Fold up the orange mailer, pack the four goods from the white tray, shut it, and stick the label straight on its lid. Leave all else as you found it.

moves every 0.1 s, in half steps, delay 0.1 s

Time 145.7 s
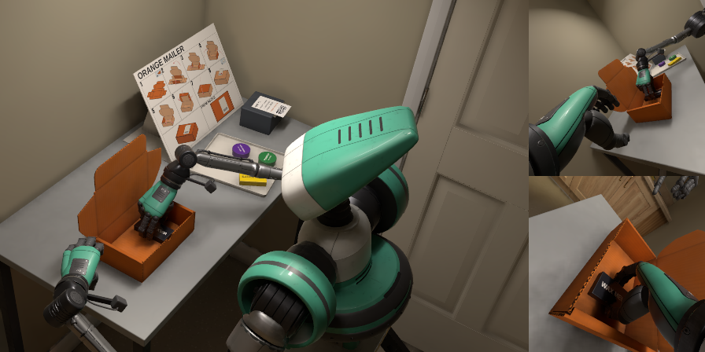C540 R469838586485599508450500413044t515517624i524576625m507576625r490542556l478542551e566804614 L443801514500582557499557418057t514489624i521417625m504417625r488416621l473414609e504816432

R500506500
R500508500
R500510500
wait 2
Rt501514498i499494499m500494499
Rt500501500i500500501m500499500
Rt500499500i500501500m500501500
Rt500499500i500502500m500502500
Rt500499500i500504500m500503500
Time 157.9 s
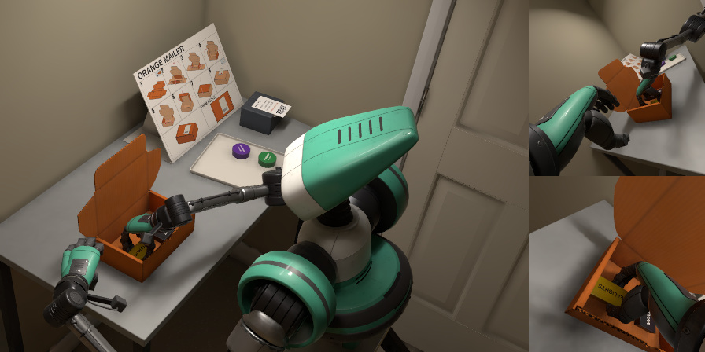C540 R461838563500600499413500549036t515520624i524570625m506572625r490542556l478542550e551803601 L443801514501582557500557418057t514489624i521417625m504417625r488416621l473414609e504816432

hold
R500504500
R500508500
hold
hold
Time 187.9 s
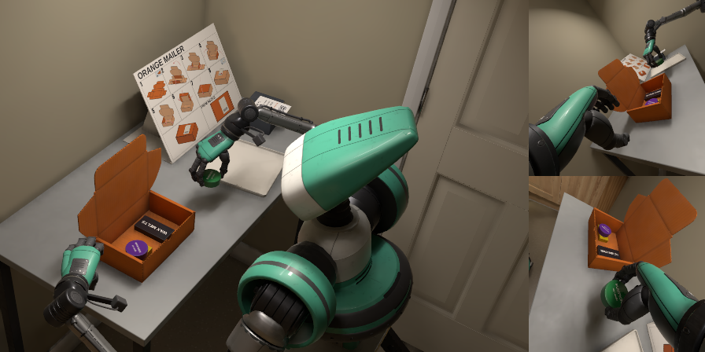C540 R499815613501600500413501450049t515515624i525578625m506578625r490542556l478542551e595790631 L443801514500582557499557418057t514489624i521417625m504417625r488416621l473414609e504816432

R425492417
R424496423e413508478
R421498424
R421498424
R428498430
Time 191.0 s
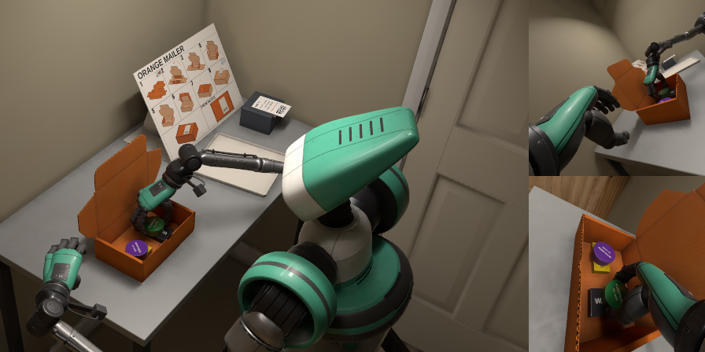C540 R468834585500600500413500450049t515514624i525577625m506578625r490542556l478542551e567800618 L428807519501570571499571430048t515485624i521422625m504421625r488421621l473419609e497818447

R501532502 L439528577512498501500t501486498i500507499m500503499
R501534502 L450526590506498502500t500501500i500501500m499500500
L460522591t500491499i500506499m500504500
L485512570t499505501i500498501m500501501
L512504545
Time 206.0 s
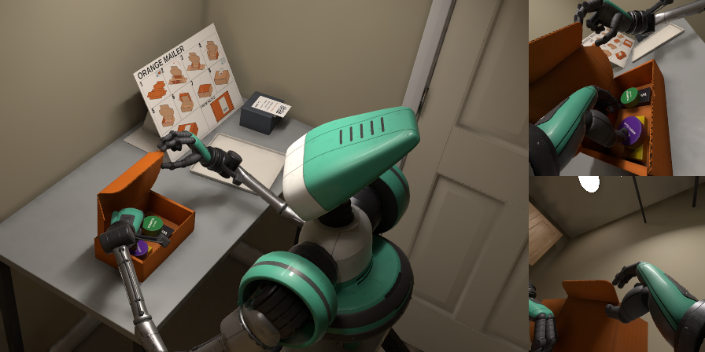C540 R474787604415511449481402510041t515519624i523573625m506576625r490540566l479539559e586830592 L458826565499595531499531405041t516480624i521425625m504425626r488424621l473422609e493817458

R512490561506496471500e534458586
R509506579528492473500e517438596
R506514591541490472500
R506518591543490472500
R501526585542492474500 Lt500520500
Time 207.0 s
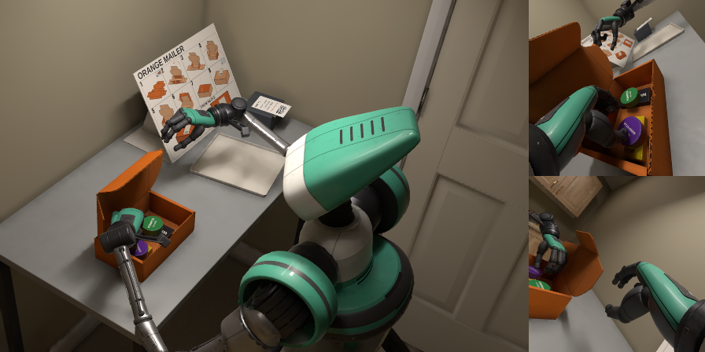C540 R472807636435563458447422467041t515519624i524575625m506575625r490540566l478539559e580807619 L458826565499595531499531405041t515481624i521425625m504425626r488424621l473422609e493817458

R464560482e479508486
R478522467e502512492
R486504459
R486502459 Lt499519501
R490502475
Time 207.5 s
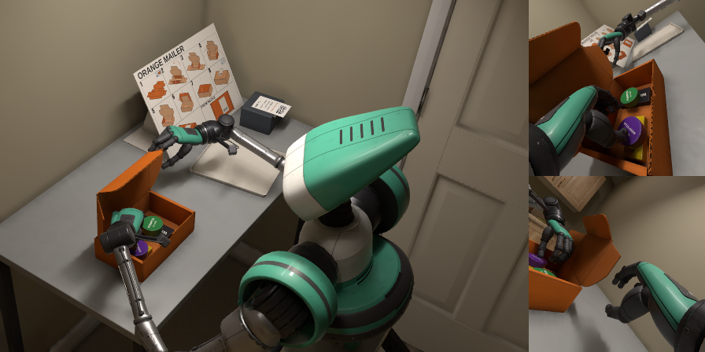C540 R466814627435564459446423466041t515519624i524575625m506575625r490540566l478539559e578810616 L458826565499595531499531405041t515481624i521425625m504425626r488424621l473422609e493817458

R496502491
R514504494
R530506488
R538506482
R538506475
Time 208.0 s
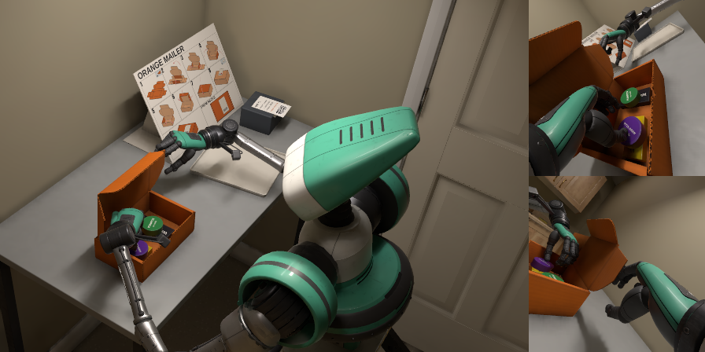C540 R472815623435564459446423466041t515519624i524575625m506575625r490540566l478539559e586814615 L458826565499595531499531405041t515480624i521425625m504425626r488424621l473422609e493817458

R535508472498502499500
R529510469i500500501
R518508478
Re513498504
Ri501499500
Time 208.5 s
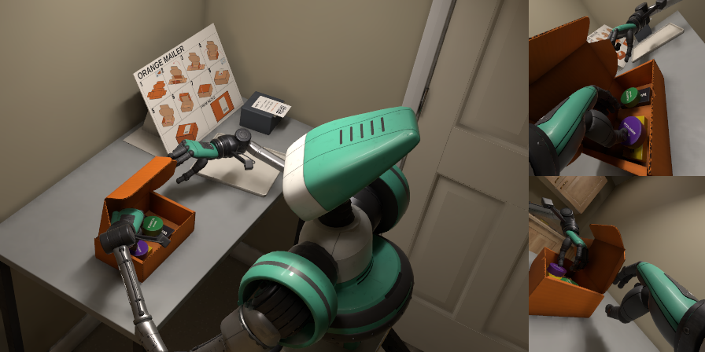C540 R479816617434564460445423467042t515519624i523576626m506575625r490540566l478539559e595817614 L458826565499595531499531405041t515480624i521425625m504425626r488424621l473422609e493817458

Ri501499500
R496502499
R501504482500502500500i501498499
R502506461500504500500
R496504453501506498500 Lt499519500
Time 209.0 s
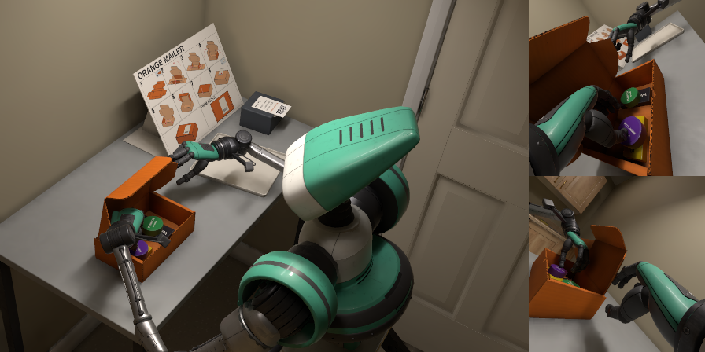C540 R479816614434564461445423468041t515519624i523574625m506575625r490540566l478539559e598818613 L458826565499595531499531405041t515481624i521425625m504425626r488424621l473422609e493817458

R484500452501508498500
R473498455500512500500
R467496460500514500500
R476496475500510500500i501502501
R491500493i501503501
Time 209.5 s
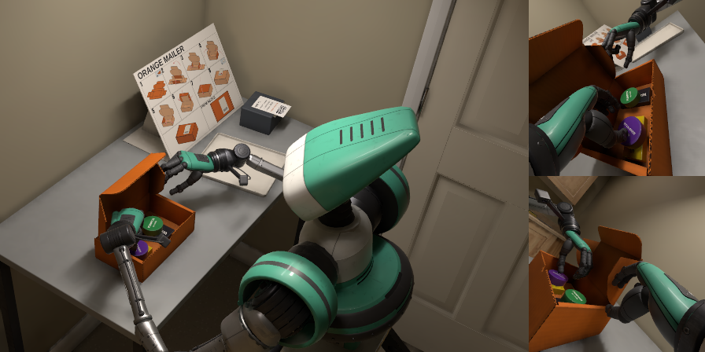C540 R474815604430564468442423473040t515519624i524572625m506575625r490540566l478539559e599819611 L458826565499595531499531405041t515481624i521425625m504425626r488424621l473422609e493817458

R509504527500494500500i501504501
R519502559501484498500 L501526498
R514496568494484492500i500503500 L505498495
R501490563488490484500 L511464489e499498496
R491482541480498474500i499500500 L514440471506500500500
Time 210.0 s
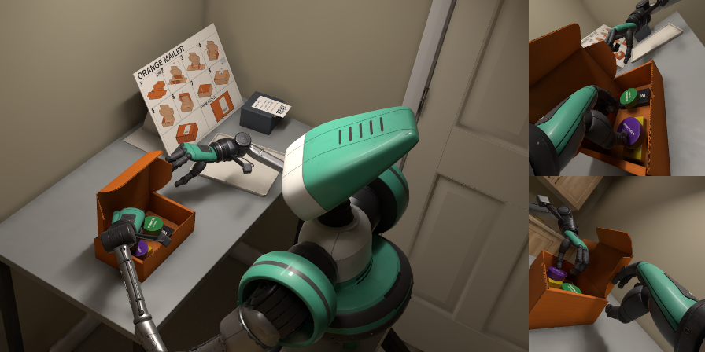C540 R477814616438566459440425471042t515519624i525577626m506575625r490540566l478539559e596816615 L459823564500595530499530405056t514496624i521425625m504425626r488424621l473422609e493817458

R489474518474502466500i499499500 L516432448513500499500t501492500
R490472508471502461500 L509446424518500501500t501485500
R488474507469502460500i500499500e477456529 L496460408521500500500t501485500
R488476507469502460500 L479470403519502499500t500491500
R488478507471502461500 L466474406517502498500
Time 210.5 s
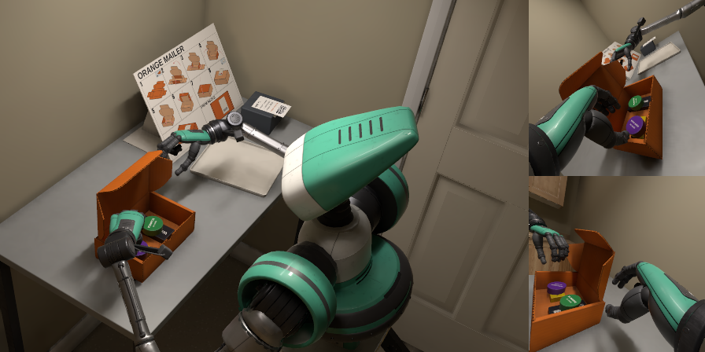C540 R475807619461570440417445491042t515519624i524575626m506575625r490540566l478539559e589805623 L459809544500589545499545411044t515483624i521424625m504425626r488424621l473422609e499816440

R488478507471504461500 L459476408517500498500
R486476506469504460500 L454476411516500500500
R486476506470502459500 L443474428521494500500
R488478505472502459500 L427474455529486500500
R488480507471502461500 L417480494532478498500
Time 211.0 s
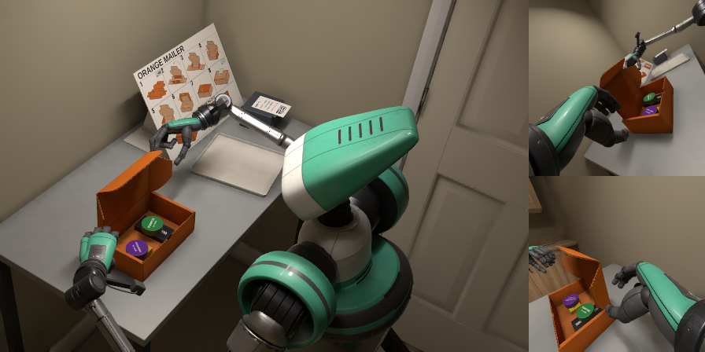C540 R473801620484560422402480504041t515519624i524575626m506575625r490540566l478539559e578796625 L445801525497578563503563422042t515482624i521425625m504425626r488424621l473422609e505817434

R488480507471502463500 L416484525531474494500
R493486504482502476500 L436490538517480478500
L460492539501490459500
L478492535491498452500
L487496532487502451500
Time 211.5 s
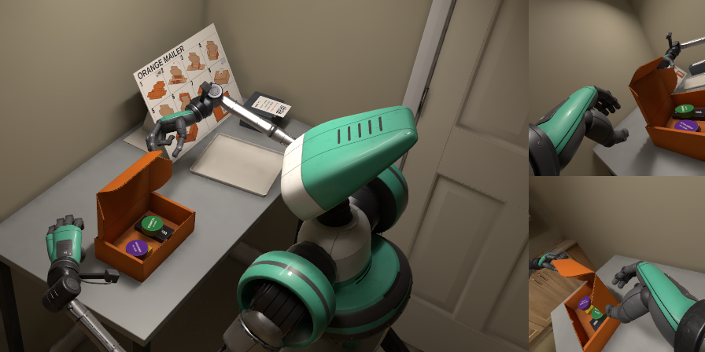C540 R471797620493550414400498507041t515519624i524575626m506575625r490540566l478539559e572791625 L430798533506571570531565431042t515482624i521425625m504425626r488424621l473422609e497816443

L490498530487504451500
L490498528485504450500
L492498529485504450500
L492498529487504451500
L490498528487504451500
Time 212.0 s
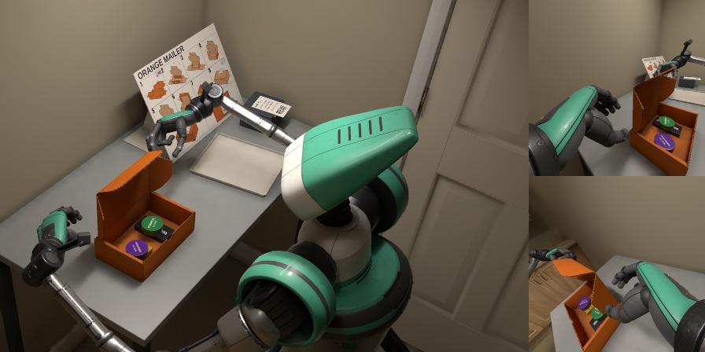C540 R471797620493551414400498507041t515519624i524575626m506575625r490540566l478539559e572792625 L429798540543568560553535422042t515482624i521425625m504425626r488424621l473422609e485807452

R500500500 L490500528484504452500
L492500529484504452500
L492500529488504455500
L495500517491504471500
hold
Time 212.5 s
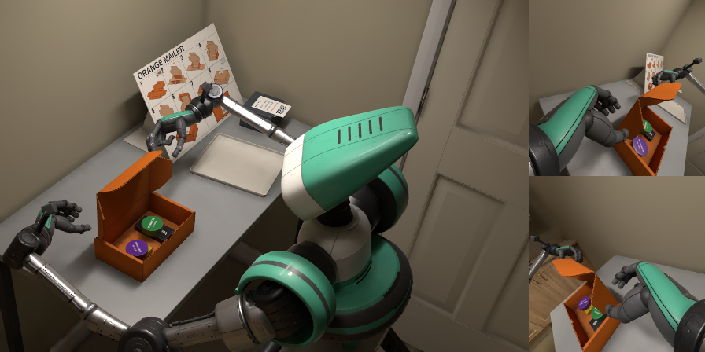C540 R471798620493551414400498507041t515519624i524575626m506575625r490540566l478539559e572792625 L427797547570551550557502418042t515482624i521425625m504425626r488424621l473422609e478798465

hold
hold
L500500500
hold
R502500499 L502500501
R503498497 L502498499
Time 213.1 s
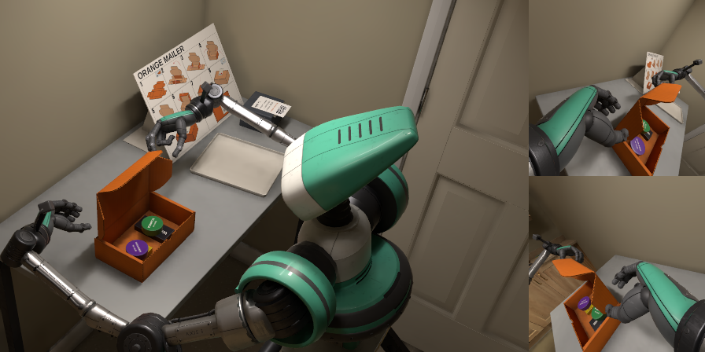C540 R471798620493551414400498507041t515519624i524575626m506575625r490540566l478539559e572792625 L427797547570551550557502418042t515482624i521425625m504425626r488424621l473422609e478798465

R503498497
L502498499
hold
hold
R493500481 L512500516
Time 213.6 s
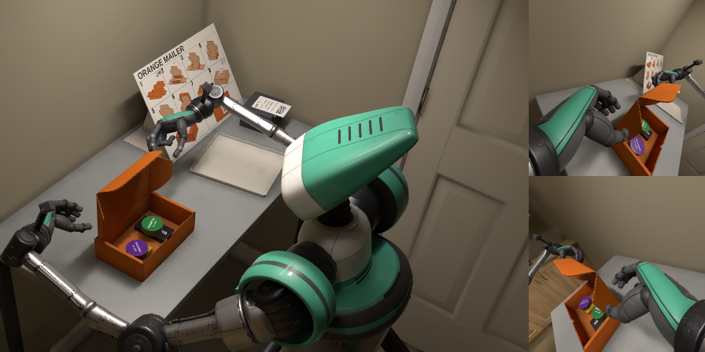C540 R472797620493551414400498507041t515519624i524575626m506575625r490540566l478539559e573792625 L428797547570551550558502418042t515482624i521425625m504425626r488424621l473422609e479798464

R483500462501500502500 L524500532501498502500
R482500453503500505500 L531500538503498503500
R483498456503500505500 L529498537503500503500
R485500463e499504498 L524498532501500502500
R490500468501500502500e500502500 L520500526501500502500
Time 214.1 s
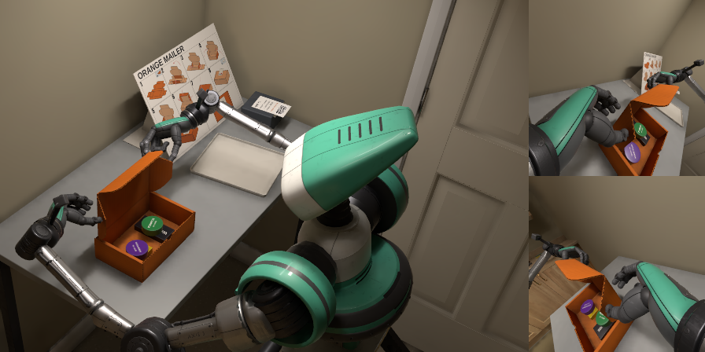C540 R467798610492552415400495507042t515519624i524575626m506575625r490540566l478539559e572794624 L434797555569552551558504418042t515482624i521425625m504425626r488424621l473422609e481802466

R493500473501500504500e502506499 L519500520503500505500
R497500472502500507500 L520500516504500507500
R511502474507500512500 L524502503509498513500
R524504480513500522500 L530504490513498520500t501498500
R530508483513500527500 L530508483514498525500
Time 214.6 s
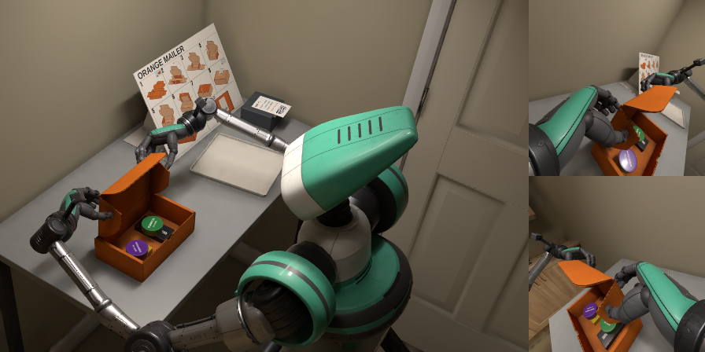C540 R467798603488555417401487506043t515518624i524576626m506575625r490540566l478539559e577798624 L440798559564555554557514419043t514483625i521425625m504425626r488424621l473422609e484807463

R528510483513500527500 L527508485513500527500
R525512484514500525500 L527510487513500527500
R523514486514500525500 L525512486514500525500
R523516486514500525500i500498499 L523516486516500525500
R523518486513500527500 L522516487516500525500
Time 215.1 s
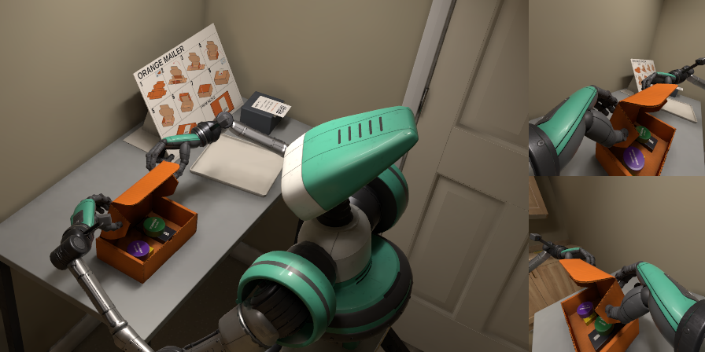C540 R474801600473561426407463503043t515518624i524577626m506575625r490540566l478539559e589805623 L446801555549562562551537422041t515481624i521424625m504425626r488424621l473422609e493816455

R523518486513500527500t500501500i499497499 L522516487514500525500
R522518487514500525500 L522516489513500522500
R512512493508500515500t500504500i499498500m500499500 L512510495508500515500
Rt501508499i500497500m500497499r500500498l501500498 L504502499
Rt501507499r500500497
